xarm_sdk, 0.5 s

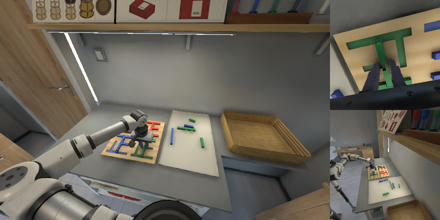R 630 145 31, 1 0 -100, 12 99 0, 24. Base. Head 3 38. Camera 256 4 601, 79 4 -62, 5 -100 0
arm.set_servo_cartesian([630.2, 145.2, 30.8, -179.9, 0.3, 173.3])
arm.set_gripper_position(187)
base.move(0.0, 0.0, 0.0)
head.move(3.0, 38.0)

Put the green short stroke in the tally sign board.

arm.set_servo_cartesian([634.0, 140.6, 46.9, -179.9, 0.4, 174.3])
base.move(0.1, 0.0, 0.0)
